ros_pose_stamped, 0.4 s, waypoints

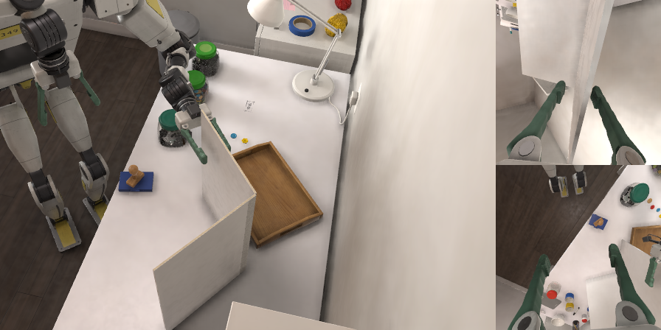R 433 32 446, 0 0 -100, 0 100 0, 124. L 662 329 327, 100 -8 -2, 8 100 0, 56. Camera 1377 -114 1421, -47 37 -81, 54 84 7
right_pose: {position: {x: 0.4327, y: 0.0319, z: 0.4460}, orientation: {x: 0.000, y: 1.000, z: -0.001, w: 0.000}}
right_gripper: {position: 0.1240}
left_pose: {position: {x: 0.6619, y: 0.3285, z: 0.3269}, orientation: {x: 0.026, y: 0.712, z: -0.029, w: 0.701}}
left_gripper: {position: 0.0557}

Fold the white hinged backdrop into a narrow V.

right_pose: {position: {x: 0.4326, y: 0.0319, z: 0.4460}, orientation: {x: 0.000, y: 1.000, z: 0.000, w: 0.000}}
left_pose: {position: {x: 0.6849, y: 0.3268, z: 0.3314}, orientation: {x: 0.027, y: 0.714, z: -0.030, w: 0.699}}
